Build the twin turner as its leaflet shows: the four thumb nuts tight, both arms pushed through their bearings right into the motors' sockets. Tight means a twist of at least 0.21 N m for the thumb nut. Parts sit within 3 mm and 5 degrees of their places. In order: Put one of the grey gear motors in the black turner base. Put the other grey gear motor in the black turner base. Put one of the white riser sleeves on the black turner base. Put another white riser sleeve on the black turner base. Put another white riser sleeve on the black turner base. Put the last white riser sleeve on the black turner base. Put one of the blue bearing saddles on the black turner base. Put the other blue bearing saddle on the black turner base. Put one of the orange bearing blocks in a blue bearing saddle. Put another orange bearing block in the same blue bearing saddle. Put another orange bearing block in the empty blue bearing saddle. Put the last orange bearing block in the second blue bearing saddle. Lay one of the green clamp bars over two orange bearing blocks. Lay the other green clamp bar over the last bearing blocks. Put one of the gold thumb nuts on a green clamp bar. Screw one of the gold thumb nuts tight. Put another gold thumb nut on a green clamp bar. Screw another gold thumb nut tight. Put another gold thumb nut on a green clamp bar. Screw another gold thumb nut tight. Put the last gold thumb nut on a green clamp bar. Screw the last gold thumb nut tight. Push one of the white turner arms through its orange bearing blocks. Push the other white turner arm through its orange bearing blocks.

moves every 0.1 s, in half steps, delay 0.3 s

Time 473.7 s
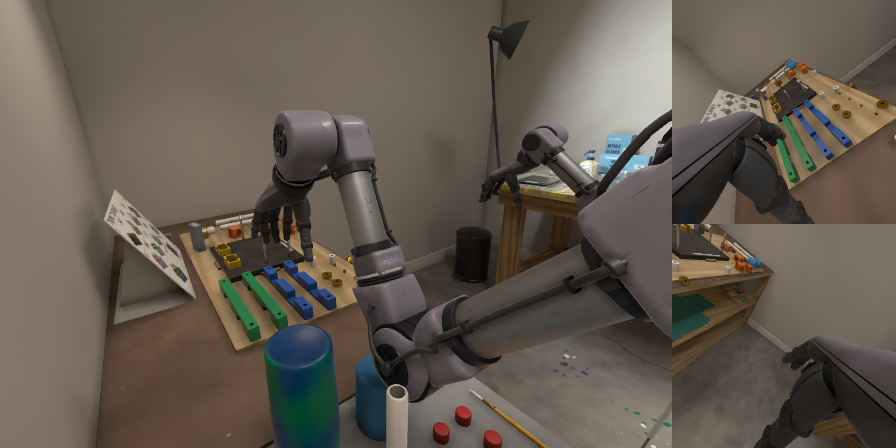C519 R624572494500600500446500584096t515488623i526605624m505606625r484606622l460602603e664570412 L477557387500600500554500416096t515512623i526395624m505394625r484394622l460398603e522574333

hold
R500498500 L500498500
R500490500e500490500 L500490500e500490500
R500480500e500480500 L500480500e500480500
R501470502e500470500 L500470500e500470500
R500464500e500464500 L500464500e500464500
R500454500e498456501 L500454500e499456503
R500446500e498452504 L500446500e496450505
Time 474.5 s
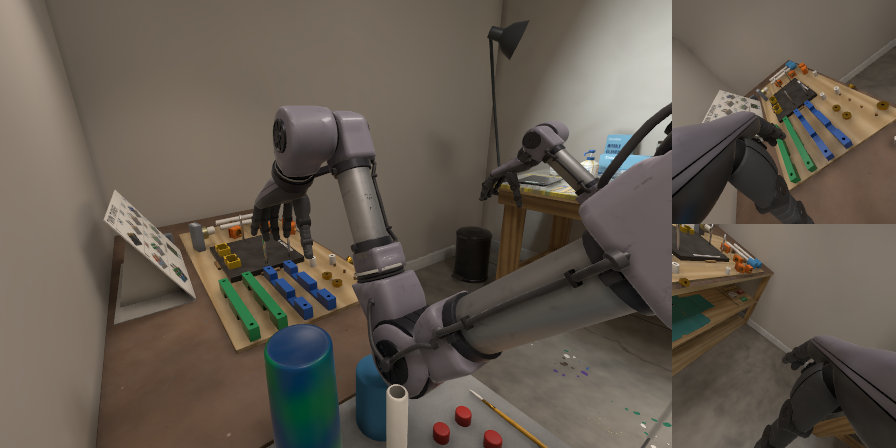C519 R624571494500600500446500584096t515488623i526605624m505606625r484606622l460602603e664568413 L477556387500600500554500416096t515512623i526395624m505394625r484394622l460398603e522572334

R500452500e499456503 L500452500e498454504
R500456500e498458501 L500456500e499456503
R500458500e500458500 L500458500e500456500
R500458500e500456500 L500458500e500456500
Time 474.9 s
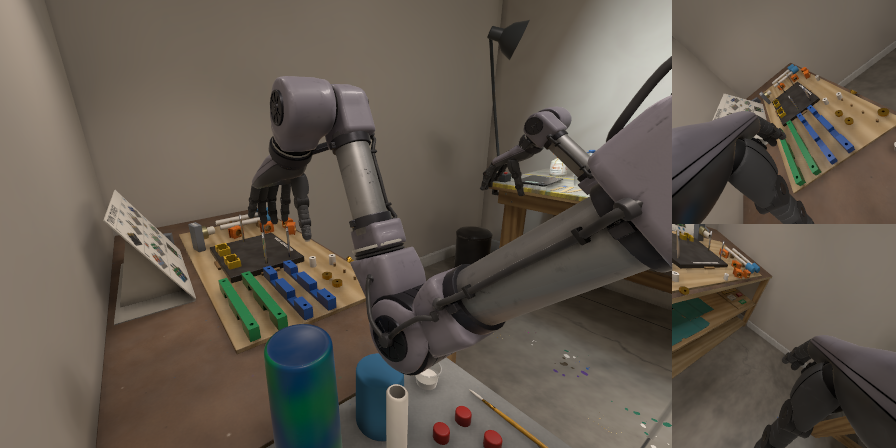C519 R624561494500600500446500584096t515488623i526605624m505606625r484606622l460602603e663559413 L477545387500600500554500416096t515512623i526395624m505394625r484394622l460398603e522563334

R500456500e500456500 L500456500e500456500
R500460500e500458500 L500460500e502458499
R500458500e500458500 L500458500e500458500
R500460500e500458500 L500460500e500458500
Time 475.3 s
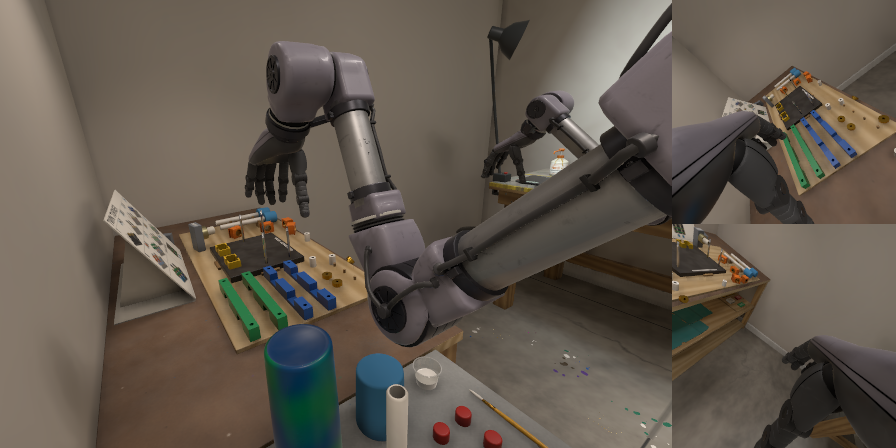C519 R624551494500600500446500584096t515488623i526605624m505606625r484606622l460602603e663550413 L477536387500600500554500416096t515512623i526395624m505394625r484394622l460398603e521554334

R500460500e500458500 L500460500e500460500
R500458500e500458500 L500458500e500458500
R500458500e500458500 L500458500e500458500
R500458500e500458500 L500458500e500458500
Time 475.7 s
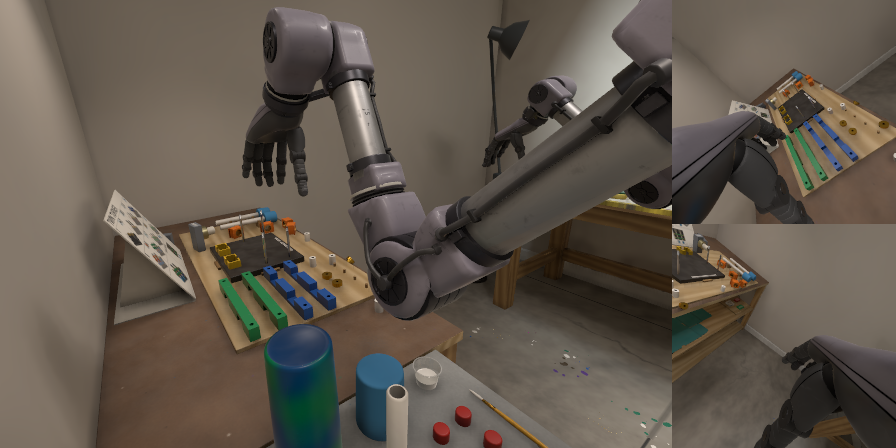C519 R624542494500600500446500584096t515488623i526605624m505606625r484606622l460602603e663541413 L477527387500600500554500416096t515512623i526395624m505394625r484394622l460398603e521545334

R500458500e502458499 L500460500e502458499
R500458500e502458499 L500458500e502458499
R500458500e500458500 L500456500e500456500
R500456500e500456500 L500454500e500456500
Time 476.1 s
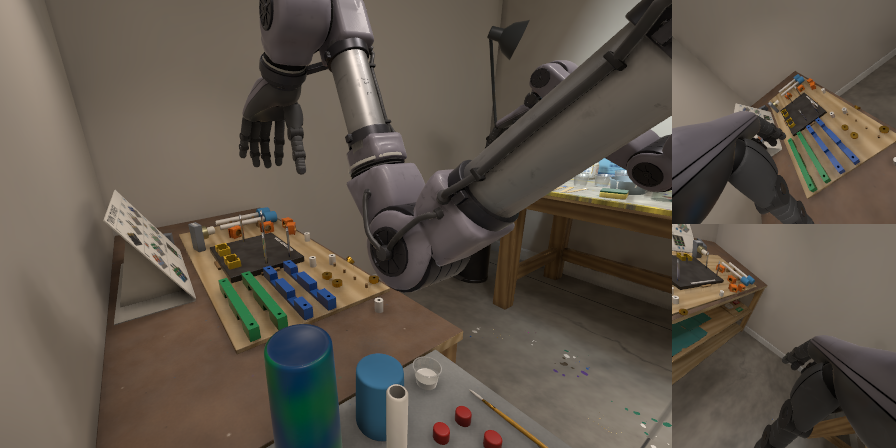C519 R624535494500600500446500584096t515488623i526605624m505606625r484606622l460602603e663532413 L477520387500600500554500416096t515512623i526395624m505394625r484394622l460398603e521536334

R500458500e500458500 L500458500e500458500
R500460500e500458500 L500460500e500460500
R500456500e500456500 L500458500e500458500
R500458500e500458500 L500458500e500458500
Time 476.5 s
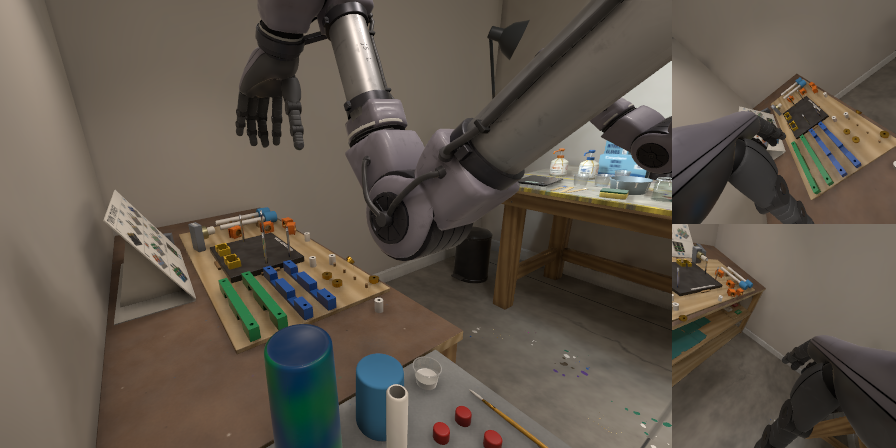C519 R624524494500600500446500584096t515488623i526605624m505606625r484606622l460602603e663523413 L477509387500600500554500416096t515512623i526395624m505394625r484394622l460398603e521527334

R500460500e502458499 L500460500e500458500
R500466500e502460496 L500466500e502462496
R500474500e502466496 L500474500e504470492
R500486500e501480497 L500484500e502482496
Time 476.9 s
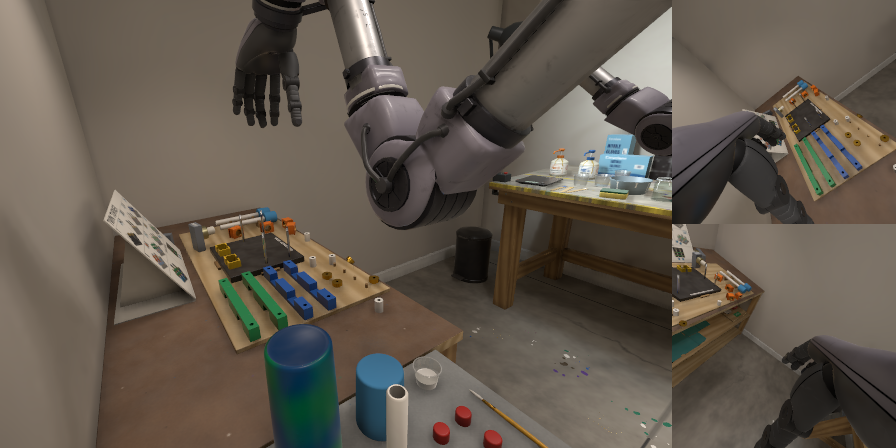C519 R624516494500600500446500584096t515488623i526605624m505606625r484606622l460602603e663514413 L477500387500600500554500416096t515512623i526395624m505394625r484394622l460398603e522518334

R500494500
hold
hold
hold
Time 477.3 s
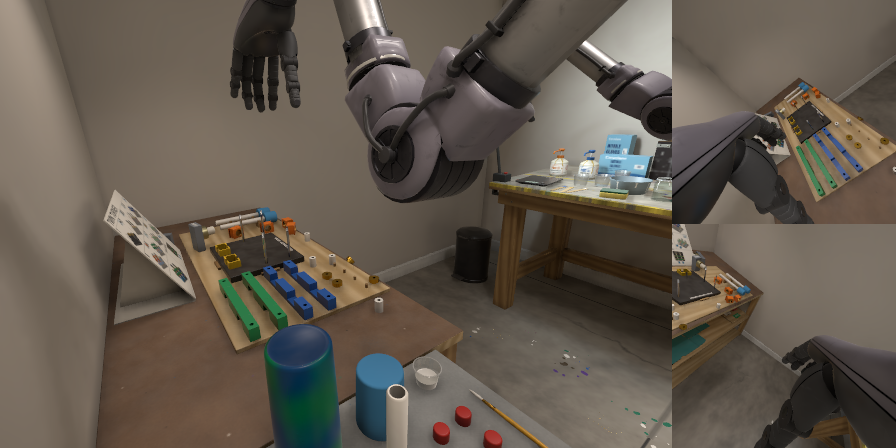C519 R624510494500600500446500584096t515488623i526605624m505606625r484606622l460602603e664507412 L477495387500600500554500416096t515512623i526395624m505394625r484394622l460398603e522511333

hold
R500498500
Rr500498500
Rr502475500l502490504
Rr505445484l508461504
Rr504442458l512440482
Rr502463446l510450455
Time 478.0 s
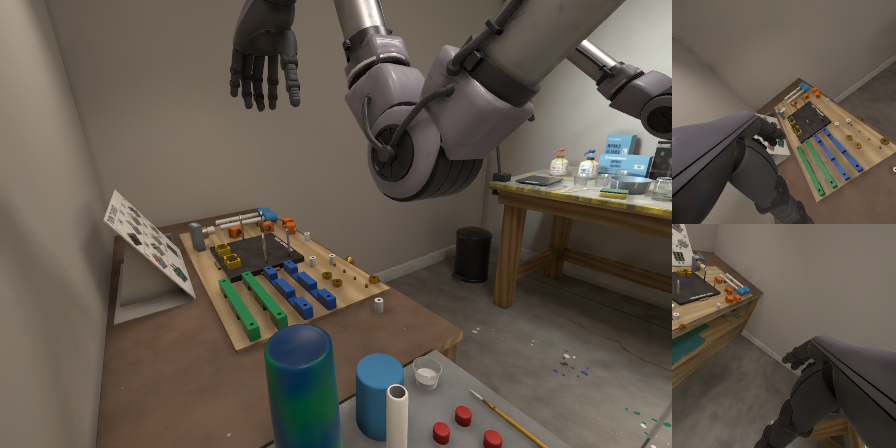C519 R624510494500600500446500584096t515488623i526605624m505606625r484606622l460602603e664507412 L477495387500600500554500416096t515512623i526395624m505394625r484394622l460398603e522511334

Rr500488466l504478458
hold
Rr500500495l500499494
Rl500500495
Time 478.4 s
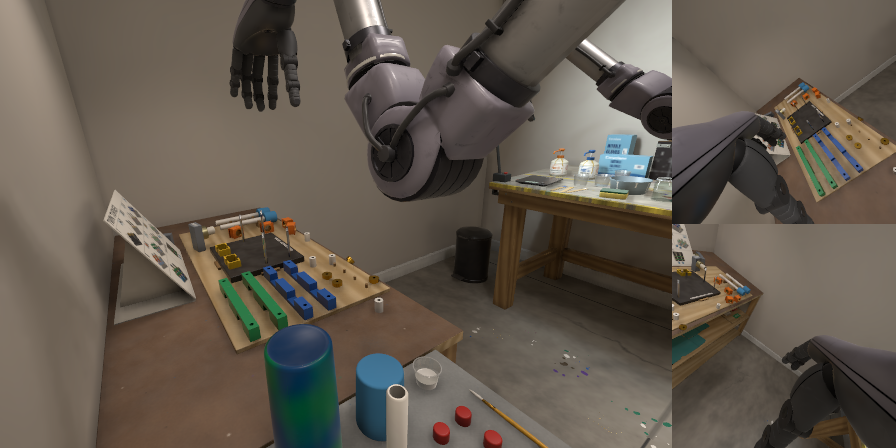C519 R624510494500600500446500584096t515488623i526605624m505606625r489541582l473540586e664507412 L477495387500600500554500416096t515512623i526395624m505394625r484394622l460398603e522511334

Rl500500496 Lr500502500
Lr502525500l502510504
Lr505555484l508539504
Lr504558458l512561482
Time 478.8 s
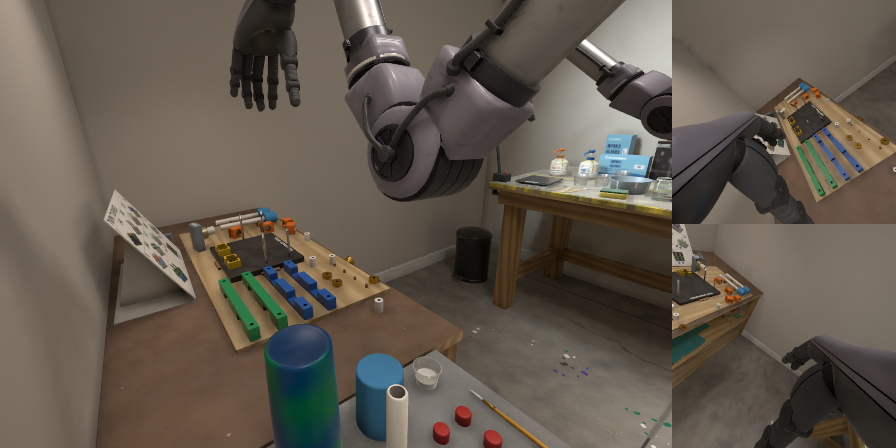C519 R624510494500600500446500584096t515488623i526605624m505606625r489540567l473537562e664507413 L477495387500600500554500416096t515512623i526395624m505394625r484394622l460398603e522511334

Lr502537446l510550455
Lr500510465l504522458
Lr500501485l500501477
Lr500500496l500500494
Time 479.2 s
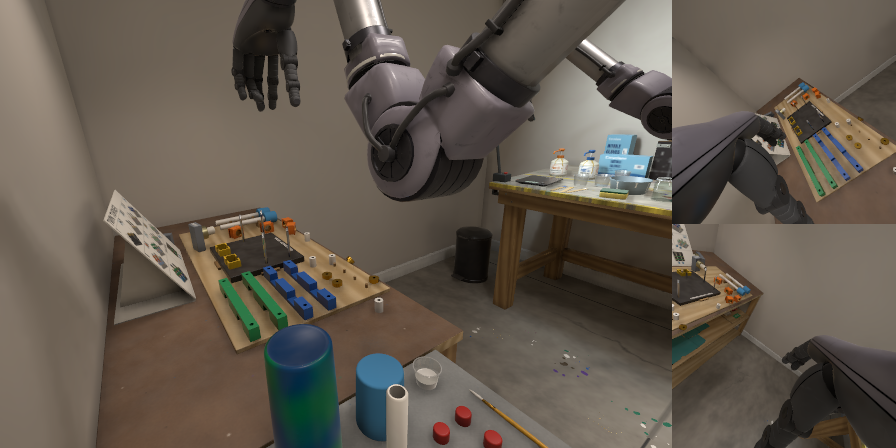C519 R624510494500600500446500584096t515488623i526605624m505606625r489540566l473538559e664507413 L477495387500600500554500416096t515512623i526395624m505394625r488449604l469440605e522511334

Ll500500496
L499512496497506502500
L498536487490518507500
L499568474482534510500l500500499
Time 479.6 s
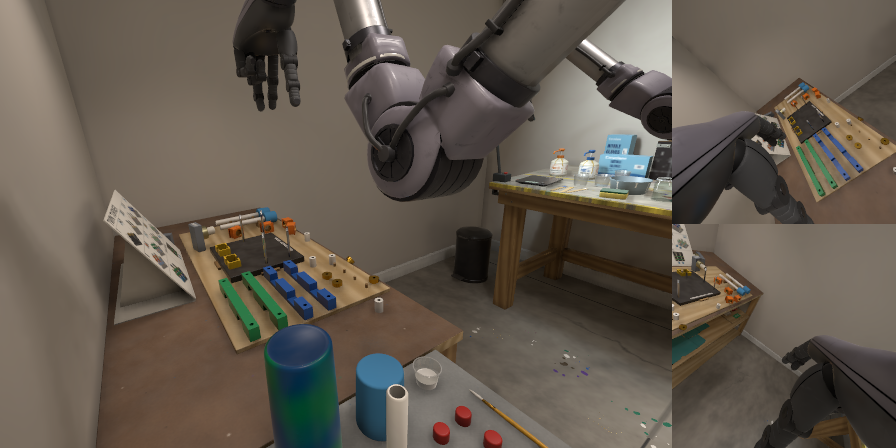C519 R624510494500600500446500584096t515488623i526605624m505606625r489540566l473538559e664507413 L477495387500600500554500416096t515512623i526395624m505394625r489460567l473462563e522511334

L502594460476550514500
L504612449472564516500
L509626438472572516500
L514624432476574514500
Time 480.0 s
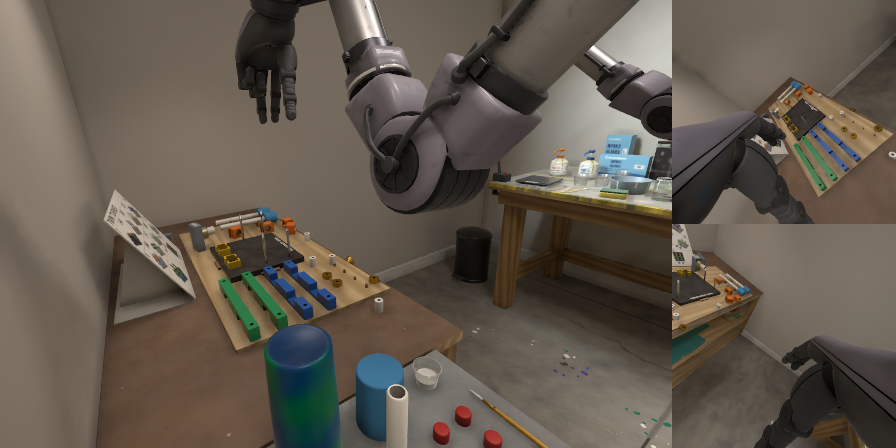C519 R624510494500600500446500584096t515488623i526605624m505606625r489540566l473538559e664507413 L477502384495600493542496410096t515512623i526395624m505394625r489460566l473462560e522515328

L517614430478572510500
L519592439483562507500
L516570453489550505500
L513544469492532503500
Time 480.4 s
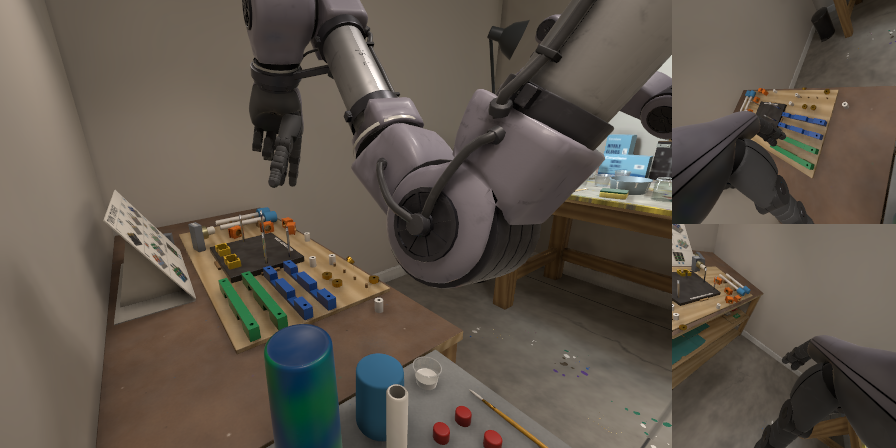C519 R624510494500600500446500584096t515488623i526605624m505606625r489540566l473538559e664507413 L478527371477595481495479402096t515512623i526395624m505394625r489460566l473462560e524524308

L505520487496514501500
L501504497
hold
hold
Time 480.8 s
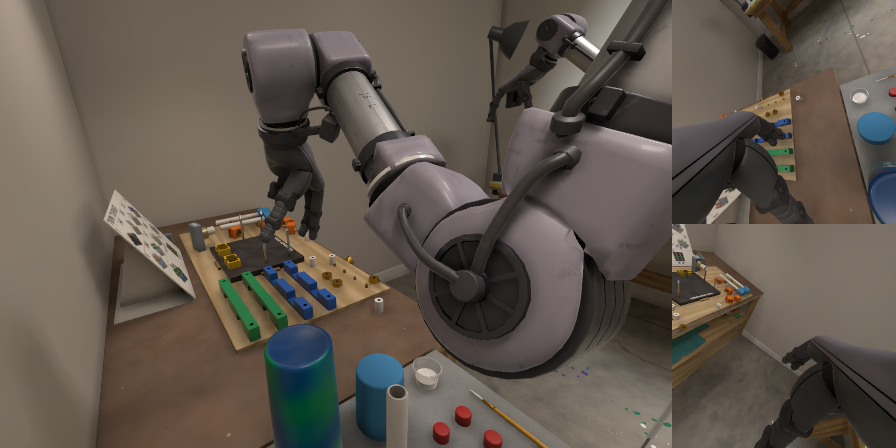C519 R624510494500600500446500584096t515488623i526605624m505606625r489540566l473538559e664507413 L481542361465592483462469413096t515512623i526395624m505394625r489460566l473462560e526527292

R499510491501490497500t500501500i500499500m500499500 Lt500499500i500501500m500501500
R496520481501480494500t500504501i500496501m500496500 L500500500502500499500t500496501i500504501m500504500
R497528471502472492500t500507501i499493501m500493500 L502500499t500493501i499507501m500508500
R496530469503468491500t500509501i499491501m500490500 Lt500491501i499509501m500510500
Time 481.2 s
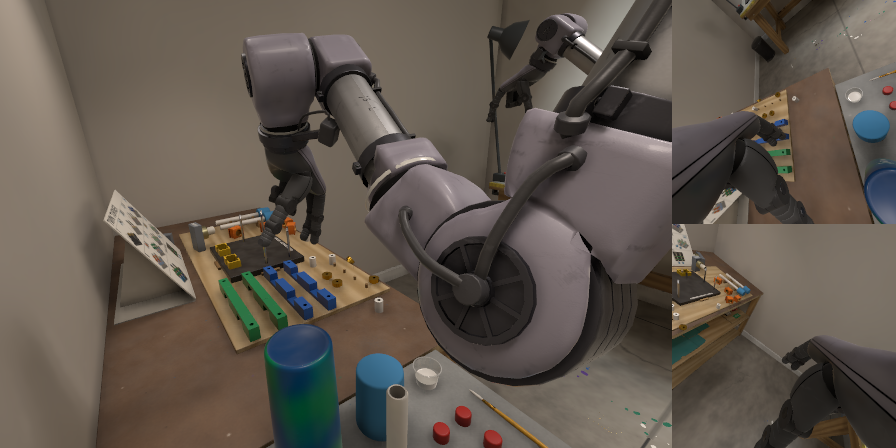C519 R624510494500600500446500584096t515488623i526605624m505606625r489540566l473538559e664507413 L481543361465592482461469413096t515512623i526395624m505394625r489460566l473462560e526527292

R496532469503466491500t500510500i499490500m500489500 Lt500490500i499510500m500510500
R495534467503464491500t500510500i499490500m500489500 Lt500490500i499510500m500510500
R496534466503466491500t500504501i500500499m500498500 Lt500496501i500500499m500502500
R496532466503466491500t500515500i500494500m500493499r500501498l500500499 Lt500485500i500506500m500508499r500500498l500500498
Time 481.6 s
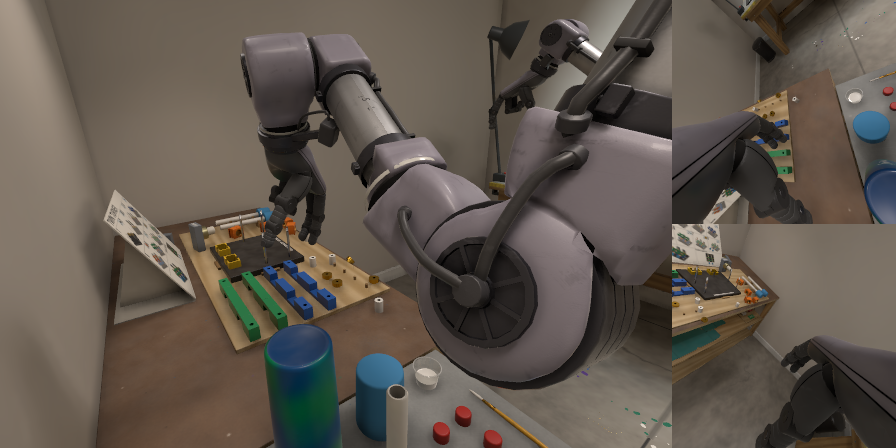C519 R623515489506600502432502573088t515495624i525597626m505599625r489540566l473538559e666510409 L481543361466592483461470413088t515505624i525403626m505402625r489460566l473462560e526526291

R497532468502466492500t500504500i500498500m500498500r500501500l500500501 Lt500496500i500502500m500502500r500500499l500501500
R496532469502466492500i500496500m500497500r500500501l500500501 Li500504500m500503500l500500501
R496534466503466491500 Lr500500501l500500501
R496534466502466489500t500498500 Lt500502500
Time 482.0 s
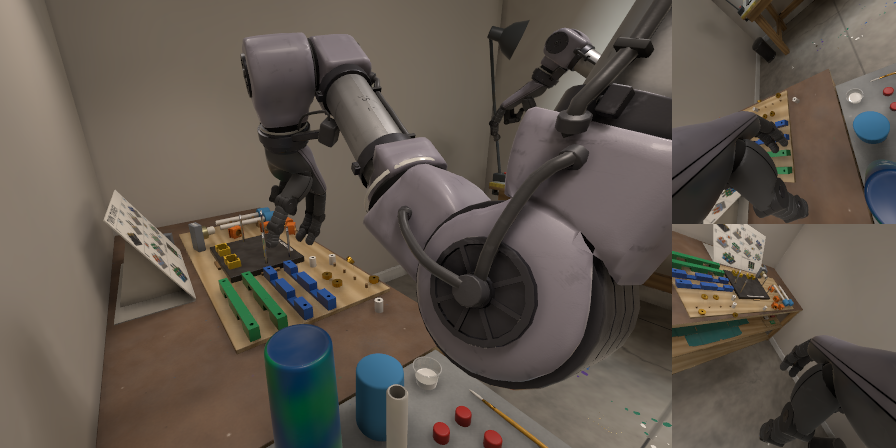C519 R623522482512599507416506554070t515506625i524590625m505590625r489540565l473538559e669513405 L481543361466592483461470413070t515494625i524410625m505410625r489460566l473462559e526526291

R496532466502466489500
R496532469503466491500
R496534466503466491500
R496534466502466489500
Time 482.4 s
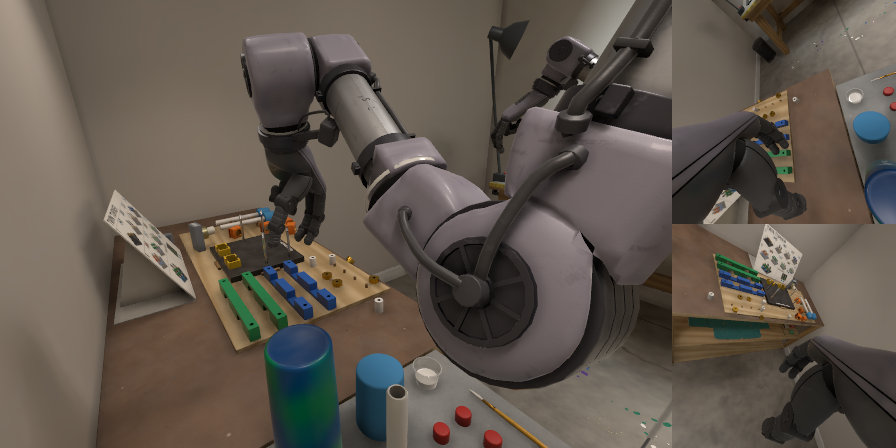C519 R622528476516598512407511534064t515508625i524587625m505587625r489540566l473538560e670516401 L481543361466592483461470413064t515492625i524413625m505413625r489460566l473463560e526526291

R496532466500466490500
R496530469502468492500
R498528472502472492500
R499522477503476493500
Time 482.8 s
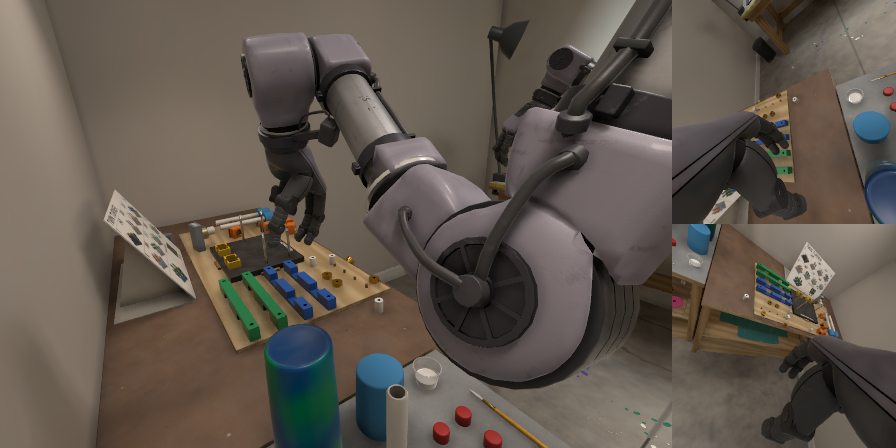C519 R621536468520596520402519507064t515507625i524586625m505587625r489540566l473538560e669519396 L481543361466592483461470413065t515493625i524414625m505413625r489460566l473463560e526526291

R499516484501484494500
R500510490501490497500
hold
R500502500
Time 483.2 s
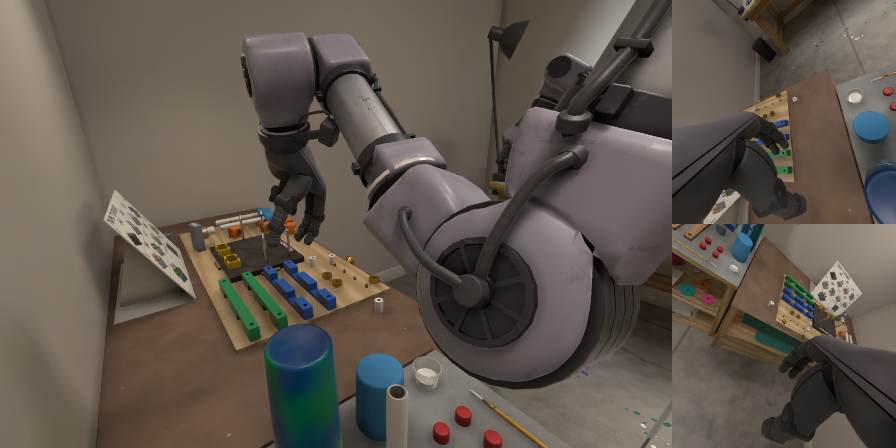C519 R621541463521594526404524487064t515507625i524586625m505587625r489540566l473538560e667522392 L481543361466592483461470413065t515493625i524414625m505413625r489460566l473463560e526526291

hold
hold
hold
B501498502
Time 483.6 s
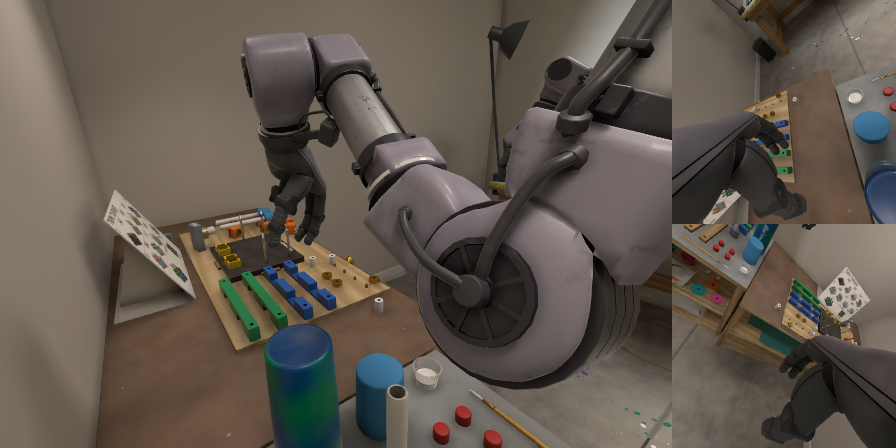C519 R621543462521594527405526483064t515507625i524586625m505587625r489540566l473538560e667523391 L481543361466592483461470413065t515493625i524414625m505413625r489460566l473463560e526526291

B503495505
B506491508
B509488511
B511484514
B513480518
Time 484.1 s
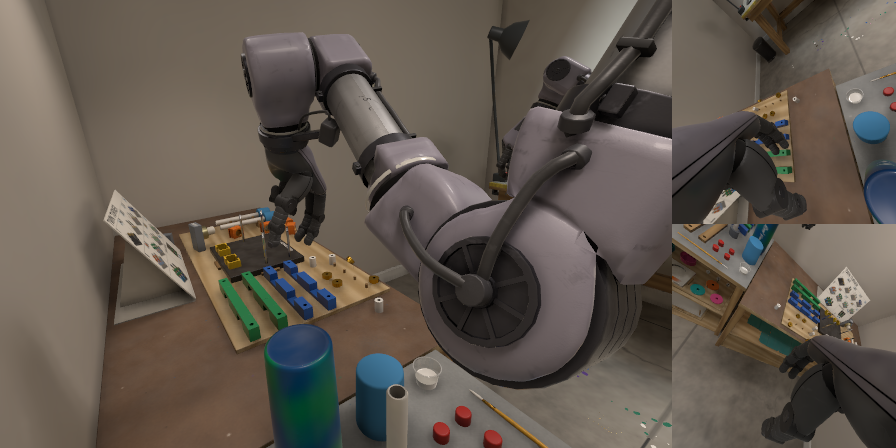C519 R620543462520594527405526482064t515507625i524586625m505587625r489540566l473538560e667523392 L481543361466592483461470413065t515493625i524414625m505413625r489460566l473463560e526526291

B515477521
B518474525
B521471528
B523467531
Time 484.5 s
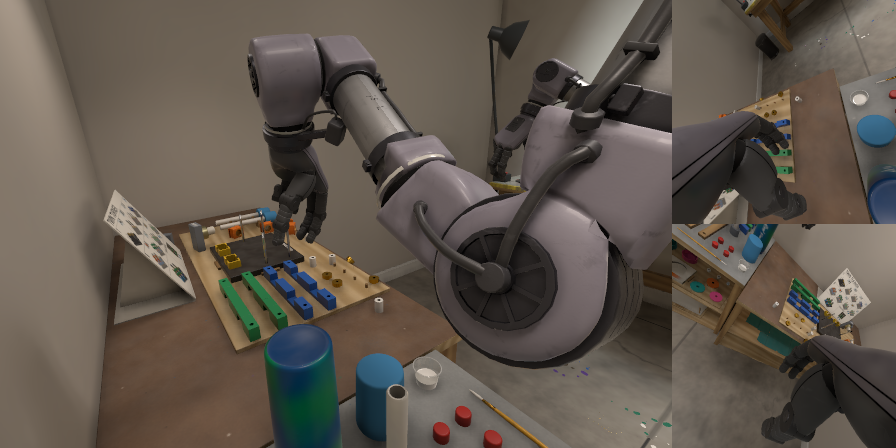C519 R617543470519594528406526478064t515507625i524586625m505587625r489540566l473538560e666523402 L482543362467592482465470412065t515493625i524414625m505413625r489460566l473463560e530526295

B524464533
B526462536
B529459539
B531457541
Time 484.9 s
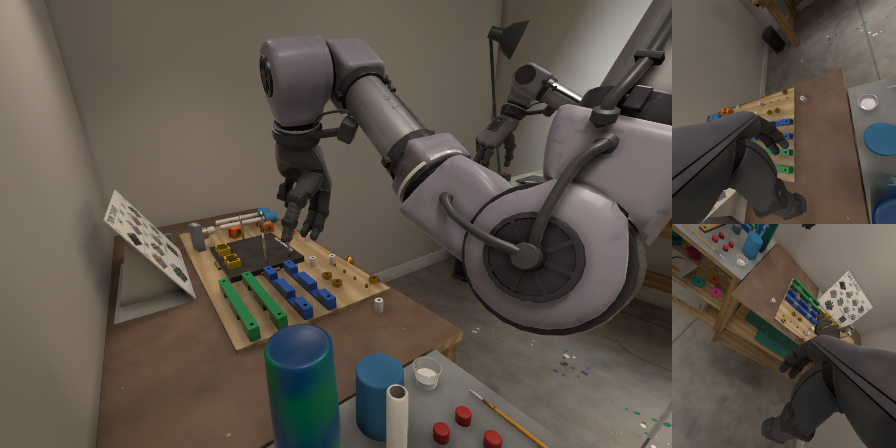C519 R610543483517594529408526471064t515507625i524586625m505587625r489540566l473538560e664523419 L484543365468593479472470409065t515493625i524414625m505413625r489460566l473463560e537526302

B534453544
B535451546
R500498500 B536450547
B538447550
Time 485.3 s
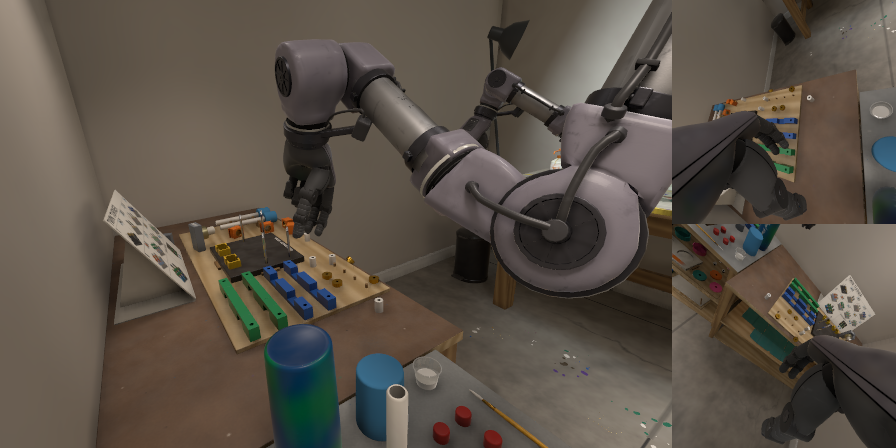C519 R598543501514594531412526461064t515507625i524586625m505587625r489540566l473538560e660523444 L487543370471593476482470406065t515493625i524414625m505413625r489460566l473463560e547526313

B539446551
B541443554
B543442556
B543441557
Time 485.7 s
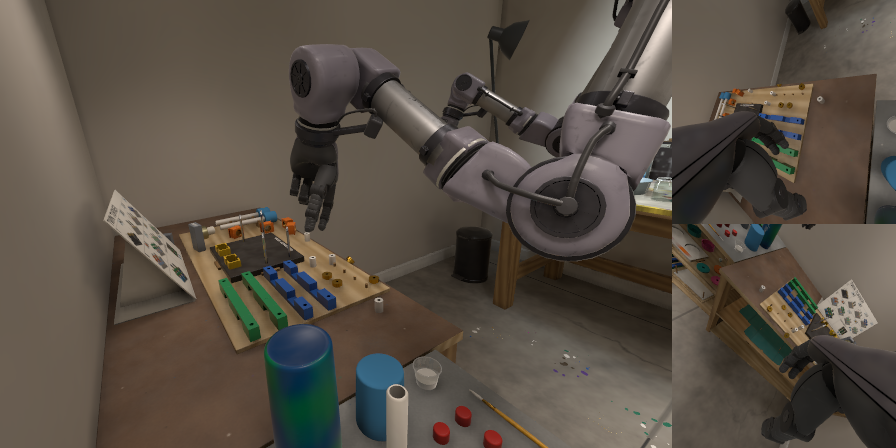C519 R584543519510594532417526451064t515507625i524586625m505587625r489540566l473538560e650523473 L489543376474593473494470405065t515493625i524414625m505413625r489460566l473463560e556526328

B543441557
B545438559
B546438559
B546437560
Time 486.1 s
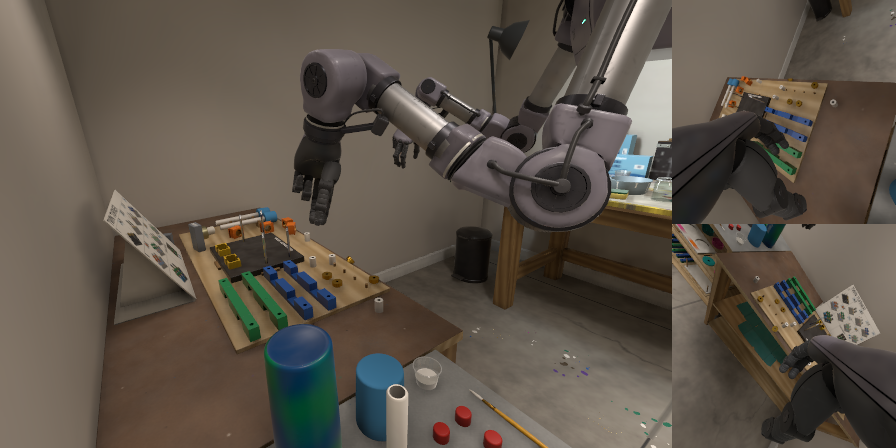C519 R558543542504594534427526437064t515507625i524586625m505587625r489540566l473538560e634523505 L490543384479593468511470405065t515493625i524414625m505413625r489460566l473463560e564526346

B546437560
B547436561
B546438559
B546437560
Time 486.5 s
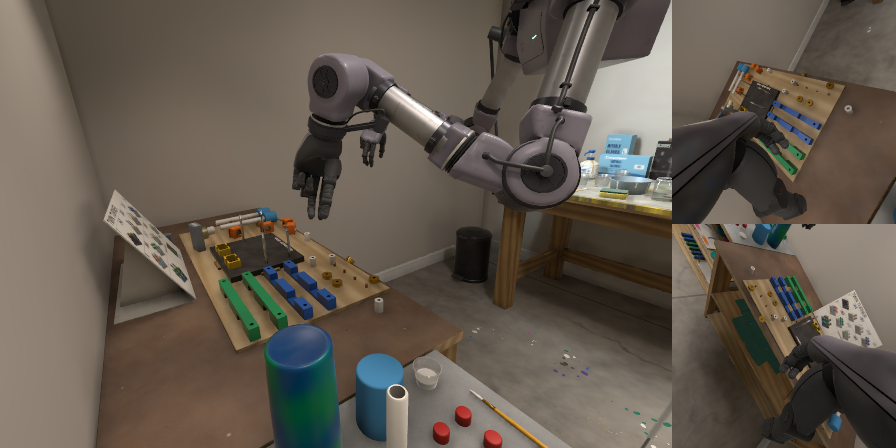C519 R534543557499594534438526426064t515507625i524586625m505587625r489540566l473538560e611523536 L491543391484593466525470408065t515493625i524414625m505413625r489460566l473463560e570526368

B546437560
B546437560
B545439559
B543441557
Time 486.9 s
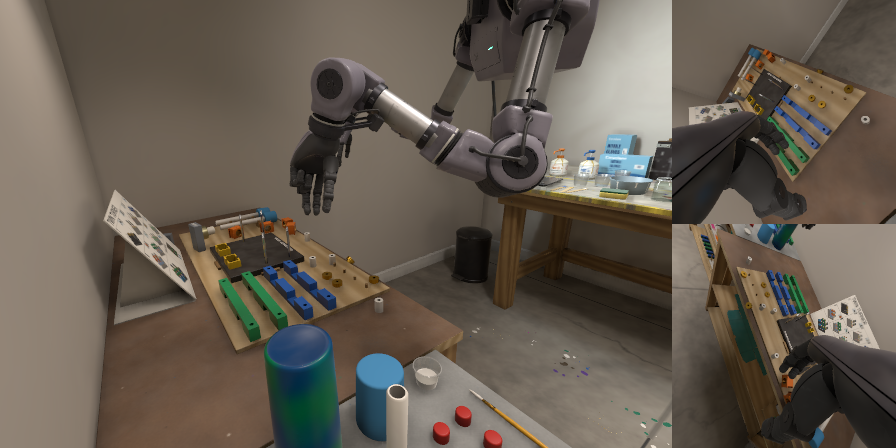C519 R499543572492594533454526415064t515507625i524586625m505587625r489540566l473538560e582523563 L489543400491593463543470415065t515493625i524414625m505413625r489460566l473463560e572526390

B542442555
B543441555
B542443554
B540445553
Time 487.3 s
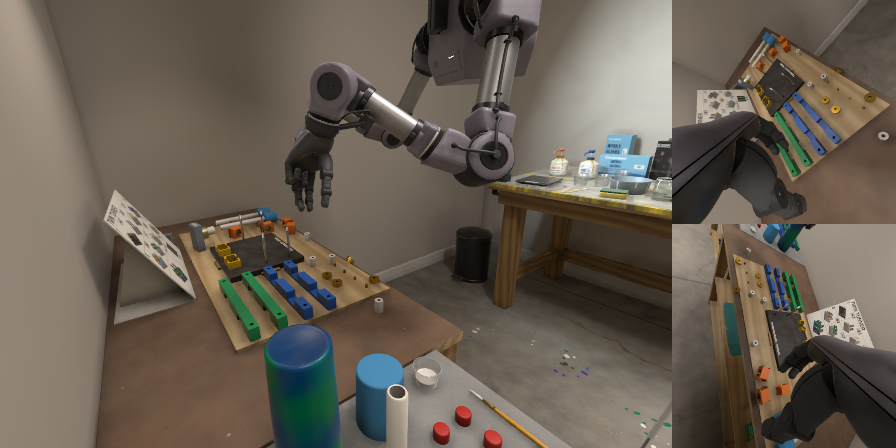C519 R466543578487594531469526409064t515507625i524586625m505587625r489540566l473538560e550523584 L487543407498593462557470423065t515493625i524414625m505413625r489460566l473463560e570526412

B538448550
B535450547
B534452545
B532454543
